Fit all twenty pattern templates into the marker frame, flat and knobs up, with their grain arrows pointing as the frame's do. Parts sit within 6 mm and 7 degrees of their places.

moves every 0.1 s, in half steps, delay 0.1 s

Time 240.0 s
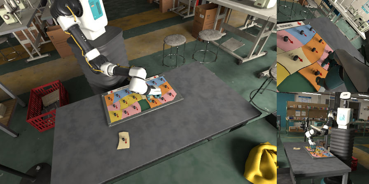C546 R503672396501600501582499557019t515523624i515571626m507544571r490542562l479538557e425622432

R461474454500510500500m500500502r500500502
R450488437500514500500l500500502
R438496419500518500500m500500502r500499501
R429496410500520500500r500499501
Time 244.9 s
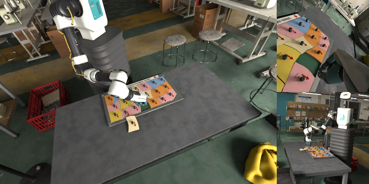C546 R483668383500600500593500538000t515539625i517552626m507543574r490540566l479539560e402624423

Rt500505498i501494498m500500497r500500497l500500498
R497496499t500503498r500500498
R490496485t500498499i499502500m500500499l500500499
R476496465500498500500t500489500i498513501m500500502r500500501l500500501
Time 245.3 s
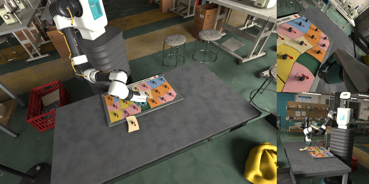C546 R482668382500600500593500538000t515539624i517551625m507543571r490540564l479539558e402624423

R463496443t500485500i498519500r500500502l500500502
R454498429500496500500
R454500425t500492500
R459506436500496500500m499500501
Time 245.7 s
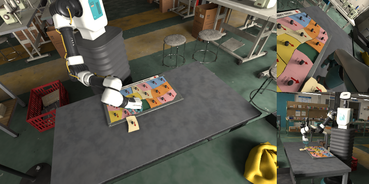C546 R475668370500600500592500540015t515525624i515568625m507543574r490540566l479539560e398620415

R470516453
R481522472498498501500
R490514490
hold
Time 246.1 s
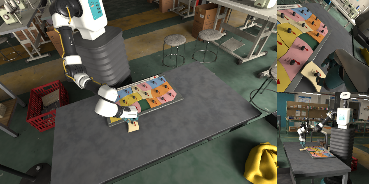C546 R469672360500600500591500541018t515523624i515570625m506543574r490540566l479539560e398615408

hold
R503504493512500504500t500503500i500498500
R504512488522500507500t500506500i500495500
R506514491522500507500
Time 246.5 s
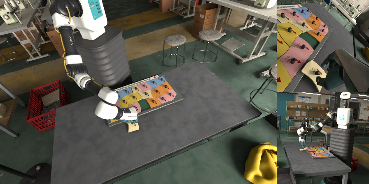C546 R469673359498600505591499541017t515524624i515569625m506543574r490540566l479539560e400614408

R503514501516500506500t500505500i500495500
R501514504509500503500t500504500i500495500
R498514508t500504500i500495500
R497508507t500504500i500495500
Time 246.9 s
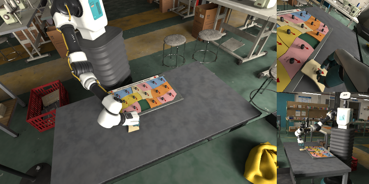C546 R470677359495599516591498541007t515531624i515563626m506543574r490540566l479539560e411609404

Rt500504500i501495500
Rt500504500i501494500
Rt500500499i500497500
Rt500504498i500495498m500500499r500500499l500500499
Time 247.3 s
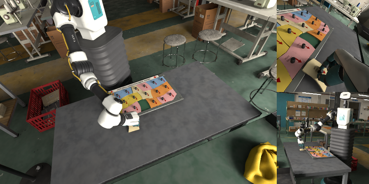C546 R470678359495599516591498541002t515534625i516559626m506543574r490540566l479539560e412609404

Rt501507498i501494497m501500497r500500497l501500497
Rt501508498i501494498
R498494504m500500497r500500497
R499482503m500500497r500500497l500500497
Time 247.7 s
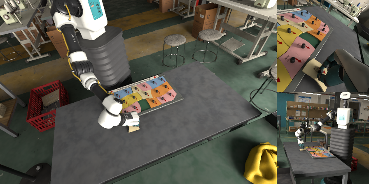C546 R470678359495599516591498541001t515534624i516558625m507543572r490540563l479539557e412609404

R499470503497500499500m500500497
R498468504485500496500m500500497r500500497
R496472508473500492500m500500497r500501498l500501498
R501470519474500491500
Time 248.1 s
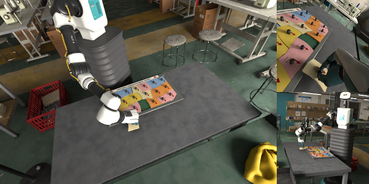C546 R470674359497600509591499541001t515534624i516558626m507544568r490540560l479539554e407611405

R511462531487498495500m500501498r499501499
R526468550496496498500
R540484567500496500500
R550496587500494500500
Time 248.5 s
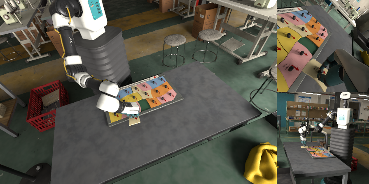C546 R473668366500600499590500543002t515534624i516558626m507545566r490541559l479540553e398616410

R556498600500492500500
R555504598500492500500
R547518584501494502500
R535530566501496502500
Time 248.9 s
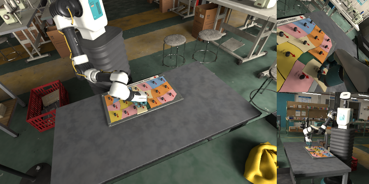C546 R484669385500600499588500547002t515534624i516558626m507545566r490541559l478540553e404624422

R523532545500496500500
R511524524
R504510509
hold
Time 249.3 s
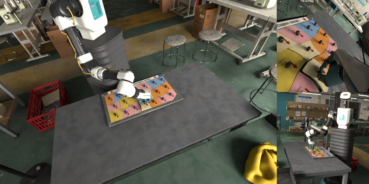C546 R488675393500600500587500549002t515534624i516558626m507545566r490541559l478540553e409626430

hold
R499496503501500497500
R497496502500502486500
R492498503500502476500
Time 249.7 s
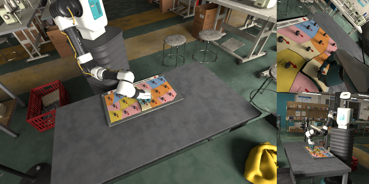C546 R488675393502600500587499549002t515534624i516558626m507545566r490541559l478540553e409626430

R491500504500502476500
R492502503499500484500
R496502505
R497502507500500500500
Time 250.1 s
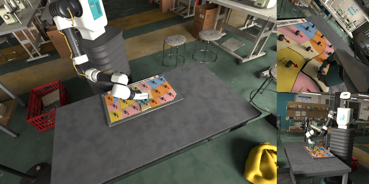C546 R487676393515599499587487548002t515534624i516558626m507545566r490541559l478540553e400628430

R499504506503500508500
R502506503503500515500
R506506501503500515500
R506504501502500513500
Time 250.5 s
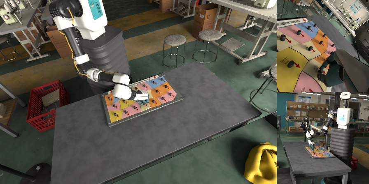C546 R487677394509600501587492548002t515534624i516558626m507545566r490541559l478540553e402628430

R503500501501500509500
hold
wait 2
Rt500503500i500496499
R499496503t500501500i500499500
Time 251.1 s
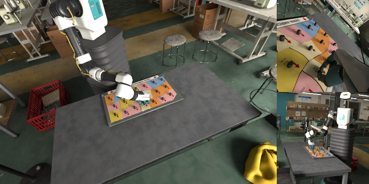C546 R487678393504600502588495548002t515534624i516558626m507545566r490541559l478540553e406627430

Rt500498500i500502500
R499496503t500496500i499504500
R499490503t500489499i499512499m500500502r500500502l500500502
R499482503t500478500i499523499m500499505r500500503l501499502
R499472503t500480500i500522499r500500504l501498503
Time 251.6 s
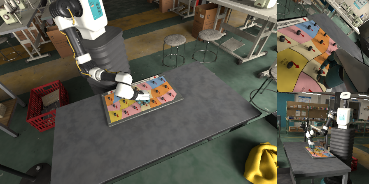C546 R487677393504600502588495548014t515527624i515566626m507545567r490541560l478540554e406627430

R498462501i500514500m500499505l501499503
R493456493m500500504r500500502l500500502
R485454481r500500502l500500502
R475454466498500501500r500500502
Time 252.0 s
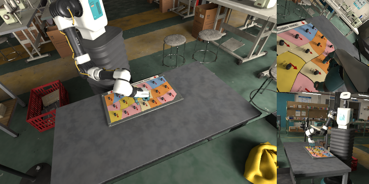C546 R486670392504600502588496548039t515510624i515585625m507543573r490541564l479539557e405627429

R466454453499500503500l500500502
R456452443499500503500r500499501
R452452436499500503500r500499501
R448454434498500504500
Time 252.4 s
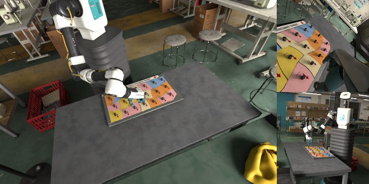C546 R479661382503600501588497548040t515509624i515585625m507544574r490540565l478539559e399623419

R448454434
R455454444499500503500
R463454453
R476462468
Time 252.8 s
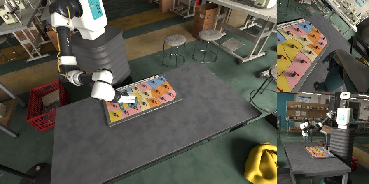C546 R469652369501600500588499548040t515509624i515585625m507544574r490540566l478539560e390614407

R484470480498500501500
R492482491
hold
hold
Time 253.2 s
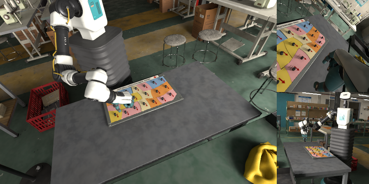C546 R466647364500600500588500548040t515509624i515585625m507544574r490540566l478539560e387609402

hold
hold
hold
hold
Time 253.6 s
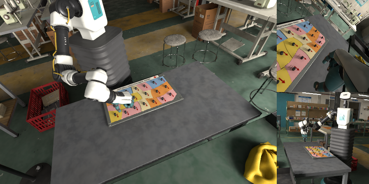C546 R466647364500600500588500548040t515509624i515585625m507544574r490540566l478539560e387609402

hold
hold
hold
hold
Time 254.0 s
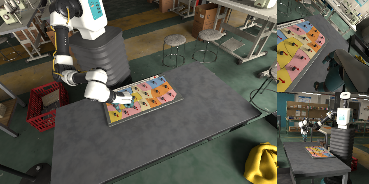C546 R466647364500600500588500548040t515509624i515585625m507544574r490540566l478539560e387609402

done
